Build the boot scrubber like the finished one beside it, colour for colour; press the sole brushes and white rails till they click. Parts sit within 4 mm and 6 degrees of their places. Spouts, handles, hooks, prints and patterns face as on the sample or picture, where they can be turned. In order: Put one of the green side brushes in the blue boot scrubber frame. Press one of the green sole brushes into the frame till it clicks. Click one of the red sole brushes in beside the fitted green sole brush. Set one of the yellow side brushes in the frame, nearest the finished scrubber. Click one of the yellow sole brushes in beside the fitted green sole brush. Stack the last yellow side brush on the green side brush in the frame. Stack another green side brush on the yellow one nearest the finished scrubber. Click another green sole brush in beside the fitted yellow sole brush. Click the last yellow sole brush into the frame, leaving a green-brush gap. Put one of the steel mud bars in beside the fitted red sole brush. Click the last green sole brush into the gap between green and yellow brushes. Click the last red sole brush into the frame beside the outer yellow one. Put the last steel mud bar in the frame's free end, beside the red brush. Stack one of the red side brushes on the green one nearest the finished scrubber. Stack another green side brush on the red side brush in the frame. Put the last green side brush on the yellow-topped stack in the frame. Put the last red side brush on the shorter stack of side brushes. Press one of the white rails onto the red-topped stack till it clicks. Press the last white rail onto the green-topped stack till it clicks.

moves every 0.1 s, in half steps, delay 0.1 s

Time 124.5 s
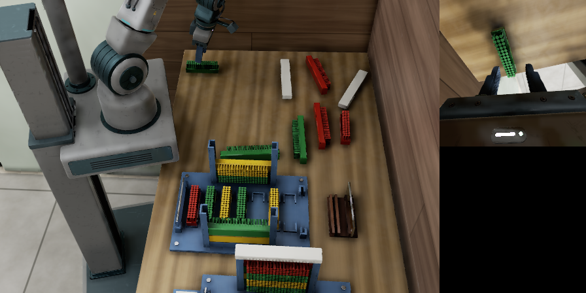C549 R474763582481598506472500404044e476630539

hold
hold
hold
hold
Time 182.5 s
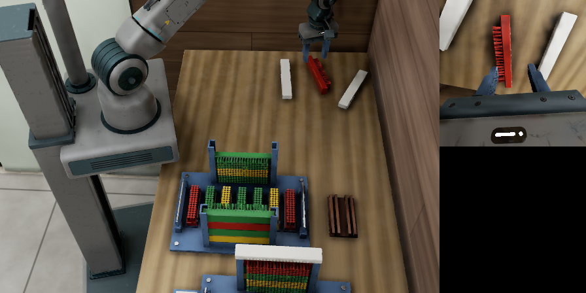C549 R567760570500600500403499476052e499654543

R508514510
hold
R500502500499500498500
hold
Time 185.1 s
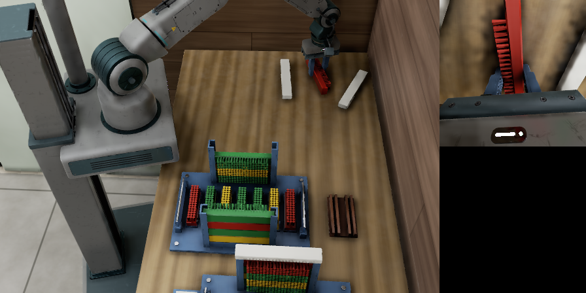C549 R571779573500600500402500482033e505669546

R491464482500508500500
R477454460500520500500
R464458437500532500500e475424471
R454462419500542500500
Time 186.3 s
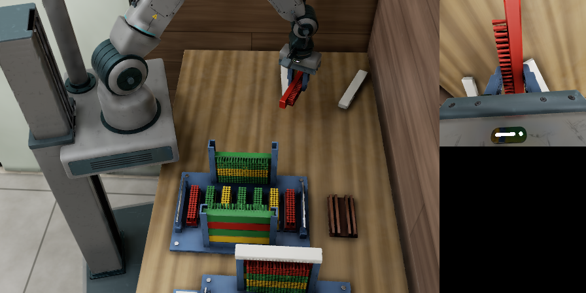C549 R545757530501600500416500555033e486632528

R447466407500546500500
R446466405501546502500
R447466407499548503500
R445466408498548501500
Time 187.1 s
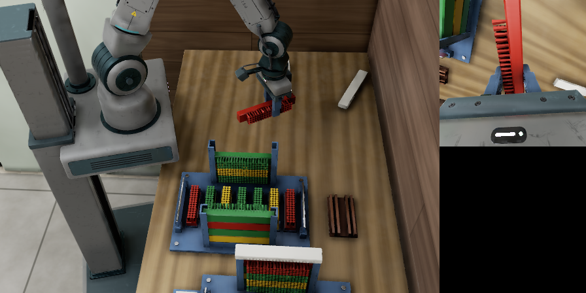C549 R523742492500600500469500595033e469616512

R449470413498544501500
R457476425498538501500
R464482437500532500500
R475490454500524500500
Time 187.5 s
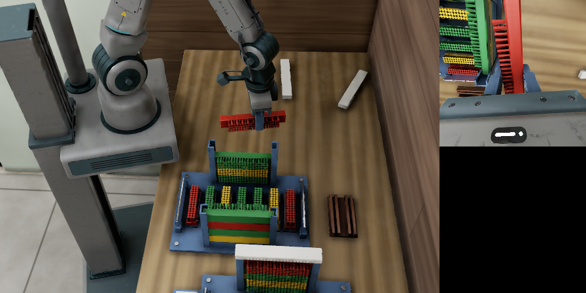C549 R514736477500600500495500600033e463613507

R482494466498516501500
R491498482498508501500
hold
hold
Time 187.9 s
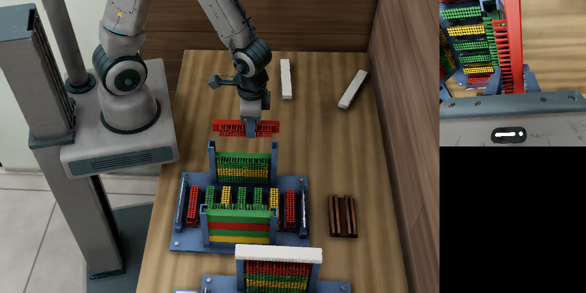C549 R509734469500600500508500600033e461612505

hold
hold
R496506480
R491508463
R489510457
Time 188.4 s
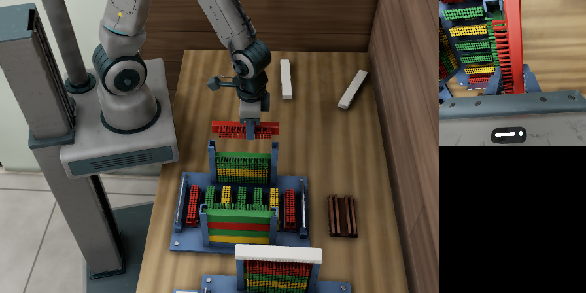C549 R508735466500600500508500600033e462613504

R491512467
R495514483
R499516492
R499516498
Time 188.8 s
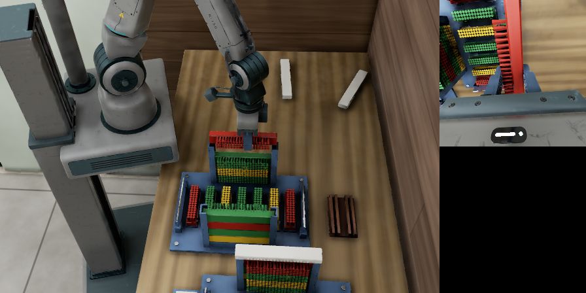C549 R507737461500600500508500600033e465613502

R500518500
R500518500
R500516500
R500510500
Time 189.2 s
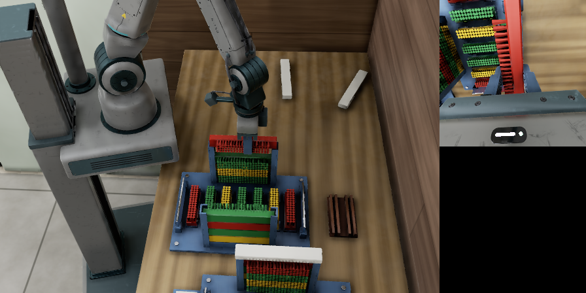C549 R507740461500600500508500600033e468615502

hold
hold
hold
R500518500
R500532500
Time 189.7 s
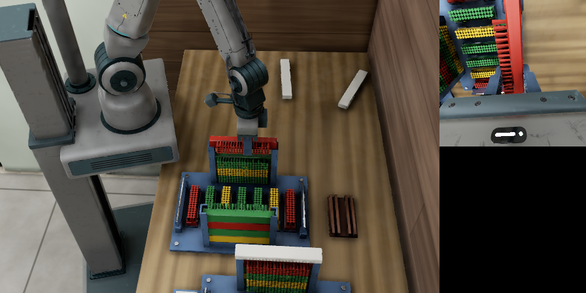C549 R507741461500600500508500600033e469615502

R500540500
R500534500
R500524500
R500514500500500500510
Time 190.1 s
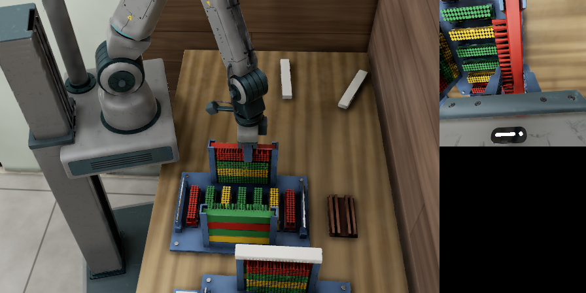C549 R507748461500600500508500600033e475618501

R500506500500500500509
hold
hold
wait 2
R500482500
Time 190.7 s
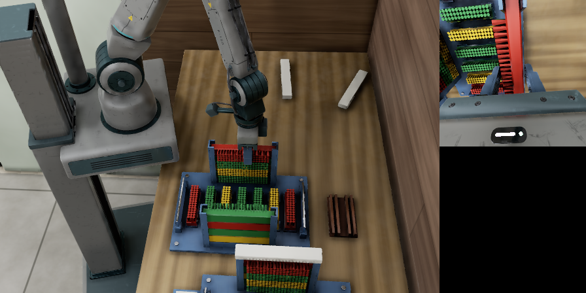C549 R507749461500600500508500600042e476619501

R500460500e454476504
R500440504
R502438510500496500500
R513458538501482497500
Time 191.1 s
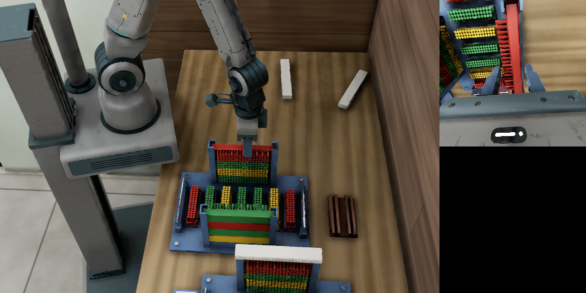C549 R507739462500600500508500600042e468615501

R525484567500470496506
R533510592500460496500
R536524604500456496500
R537532608502454495500
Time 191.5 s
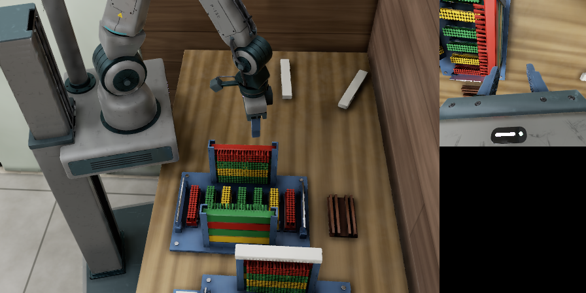C549 R514737479503600500482500598048e462613506

R538532610502454495500
R538530610502452495500
R536530610504452494500
R536530610504454494500
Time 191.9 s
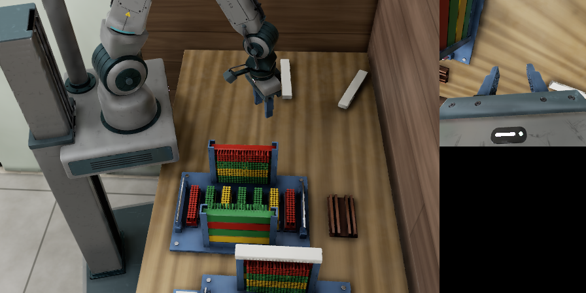C549 R521743502506600503450500587048e467615513

R535530609504454494500
R536530610505452496500
R535530609507452495500
R535530609507454495500
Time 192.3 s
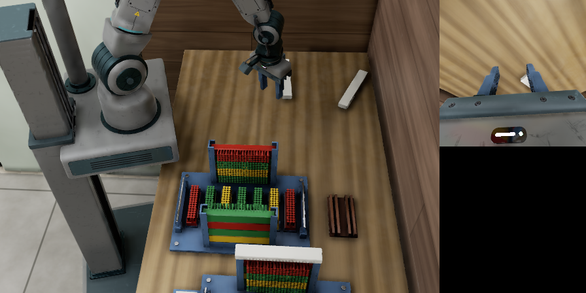C549 R529749524507599508424500565048e474620520

R535530609507454495500
R536530610506454498500
R535530609506454498500
R534530605507454497500
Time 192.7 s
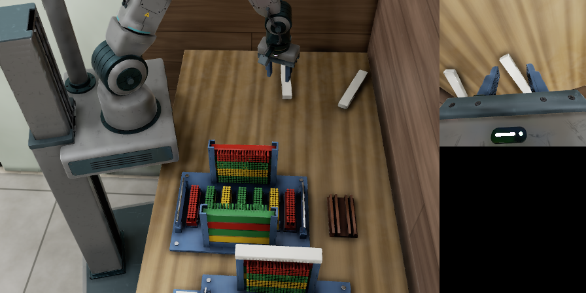C549 R537755547505599514407500537048e482628527

R531528602507456497500
R526528586506464500500
R522528569504470500500
R514526546504480498500
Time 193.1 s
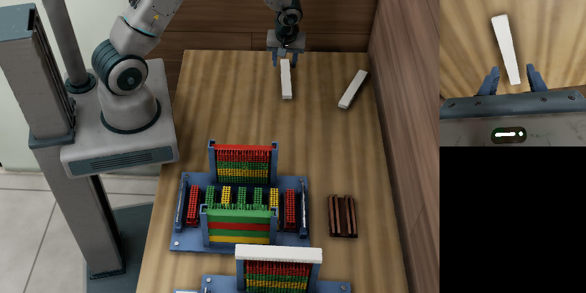C549 R542760565502598519401500511048e489636533

R509524529502488499500
R503516514502494499500
hold
hold
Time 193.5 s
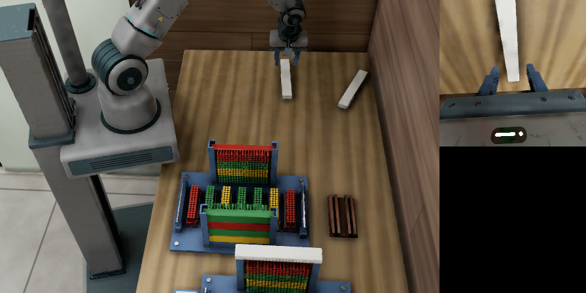C549 R544764569501598520400500504048e491640535

hold
R503520501
R503540501
R503558501
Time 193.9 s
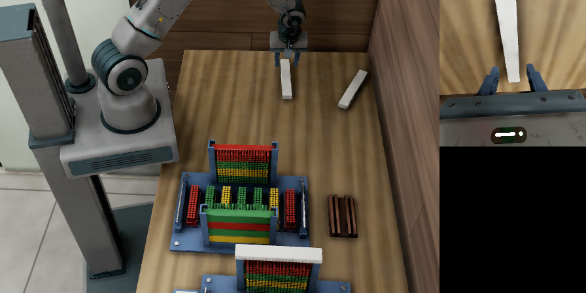C549 R544767569501598520400500505048e493642535

R503560501
R502552499
R501540497
R500524500
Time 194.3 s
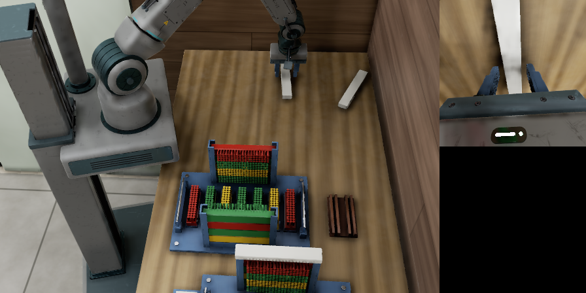C549 R544777569501598520400500505048e498649536

R498512501
hold
hold
R500502500500500500460
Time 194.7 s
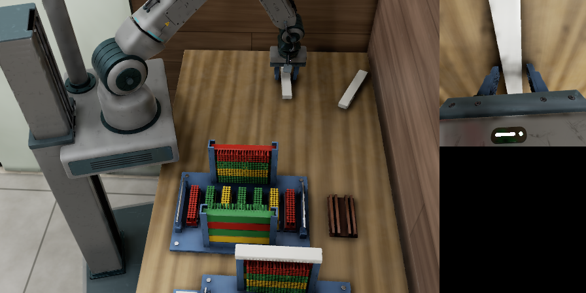C549 R544779569501598520400500505048e499649537

R500502500500500500460
R500502500500500500462
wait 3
R497484493500498500500
R493464483500492500500
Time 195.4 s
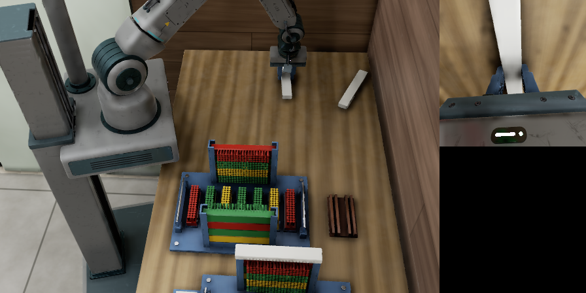C549 R544779569501598520400500505028e499649537

R482454462500482500500
R471458440500472500500
R467464423500466500500
R464466416500462500500e486452424
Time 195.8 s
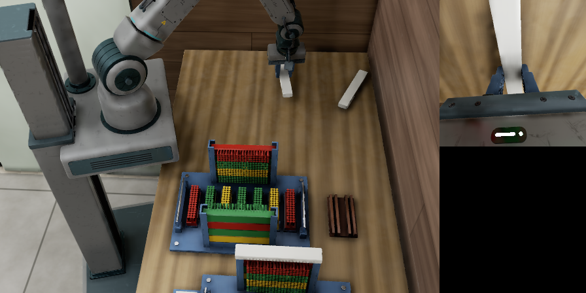C549 R541771562499598520400500493028e496642530

R460466413501460502500
R460466413501460502500
R459468415499462503500
R460468417498462501500
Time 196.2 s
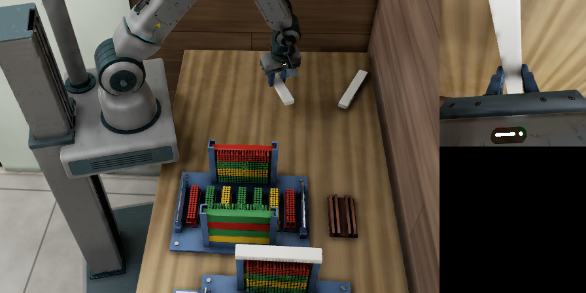C549 R532762542493598519407500463028e492631512

R461468414500460500500
R462466412500460500500
R460466413500460500500
R461468414500462500500
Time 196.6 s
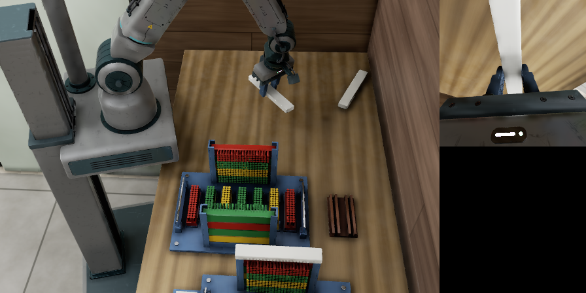C549 R524756527489598516419501441028e486625503

R461468414501462502500
R462468412499460503500
R462468412498460501500
R461468414500460500500
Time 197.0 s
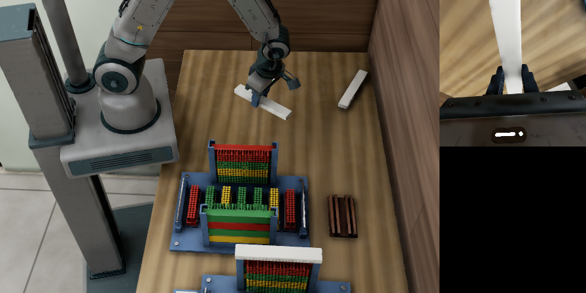C549 R516749509484598513439501421028e477619494

R461466414500462500500
R463466414500462500500
R464468416498462501500
R463470420498462501500
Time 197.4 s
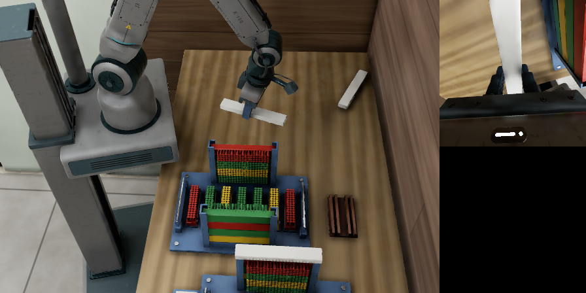C549 R507741489481598508466501406028e464614488

R470474430500468500500
R476480441500474500500
R482486456498480501500
R486492471498486501500
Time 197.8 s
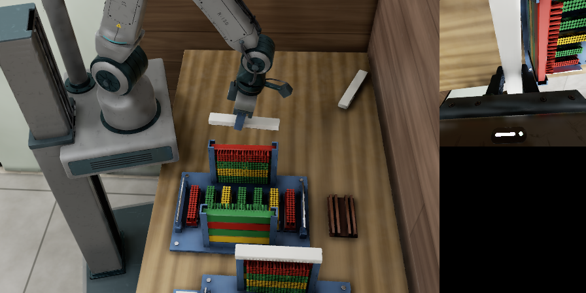C549 R501736477480598504485501401028e458612487

R492496486
hold
hold
hold
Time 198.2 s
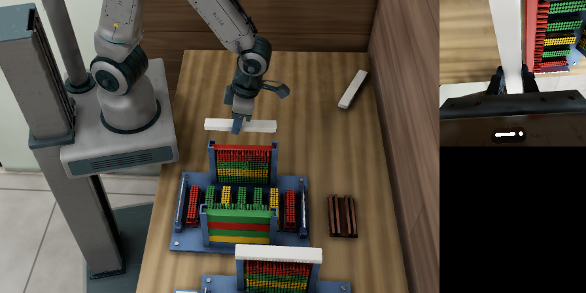C549 R500734473480598501492500400028e456611487

hold
R504504479
R504508457
R505510453
R505512464
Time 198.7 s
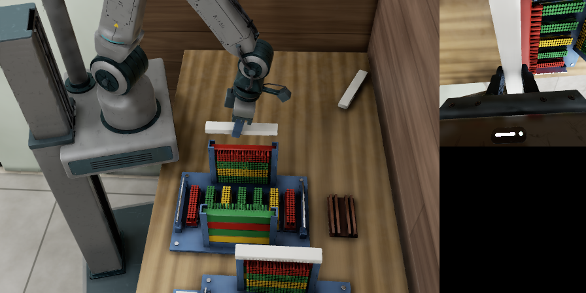C549 R500735469480598502492500400028e458612486

R502514480
R501516491
R501516497
R500516500
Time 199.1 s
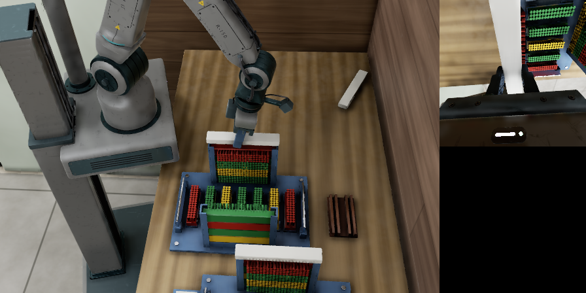C549 R500737464480598502492500400028e461613483

R500518500
R498522501
R498524501
R496526502
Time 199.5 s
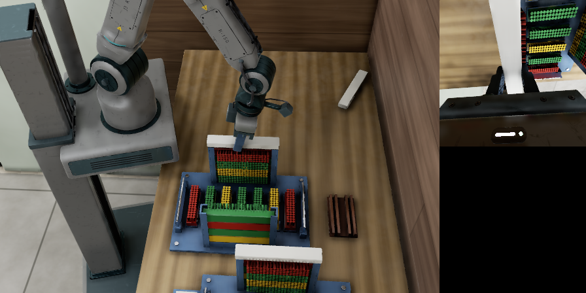C549 R501740464480598501491500400028e463614482

R496528502
hold
hold
R498516501
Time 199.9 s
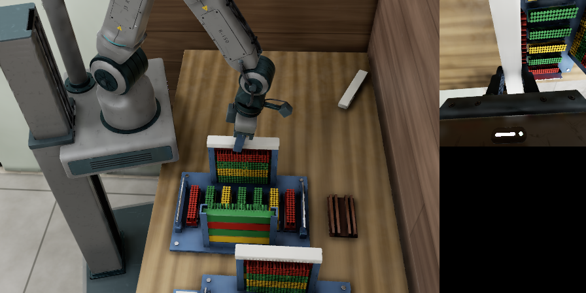C549 R501741464481598501491499400028e463614482

R498506501503500501510
R498504501
hold
R500500500
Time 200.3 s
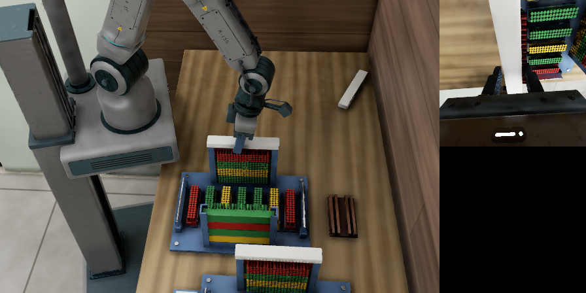C549 R500741464480598502492500400038e463614482

R502500499500500500500
hold
R500502500
hold
hold
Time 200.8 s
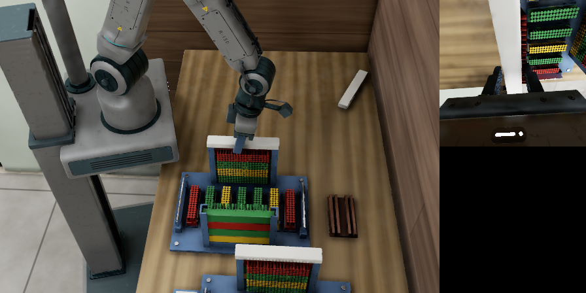C549 R501741464480598502492500400038e463614482

R500482500
R501462502
R508446510500496500500
R520448518500492500500
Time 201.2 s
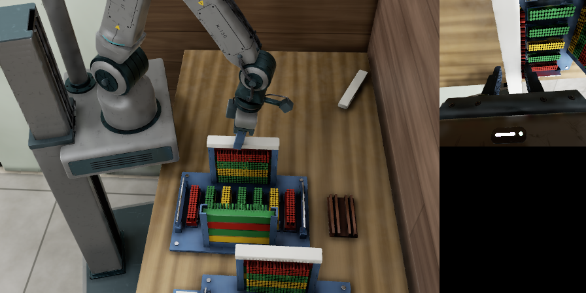C549 R501734464480598502492500400038e458612484

R543472537499486498500
R559500554500480496509
R573518568500474496500
R579524574500472496500
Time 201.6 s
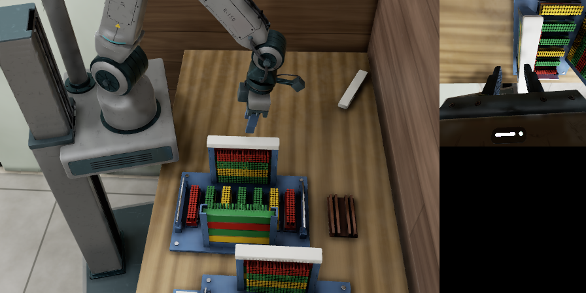C549 R512731474482598499506500400047e461613487

R582530575502472495500
R582532575501472493500
R582534575501472493500e562532505
R581534577502470495500
